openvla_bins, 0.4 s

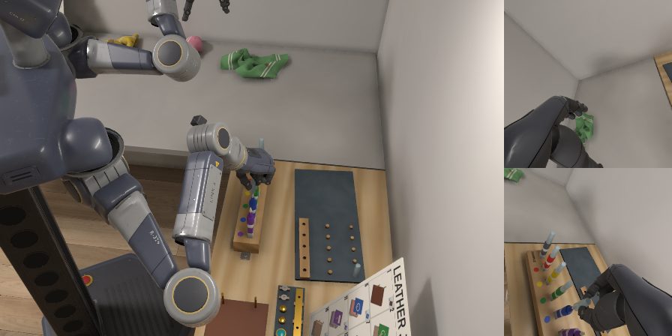R 2 36 1151, -1 69 72, 84 -39 38, 1, tips 15 36 124, 16 59 125, 6 45 62, -10 43 56, -22 42 51. L -126 -423 1325, 0 69 72, -91 29 -28, 96, tips 15 12 123, 21 -106 124, 4 -106 125, -13 -107 122, -28 -104 102. Base. Camera 1041, 0 -69 -72

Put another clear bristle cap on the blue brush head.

127 142 143 128 128 128 0 128 127 128 128 129 128 128 128 128 128 128 128 128 128 128 128 128 128 128 128 128 255 128 128 128 128 128 128 128 128 128 128 128 128 128 128 128 128 128 128
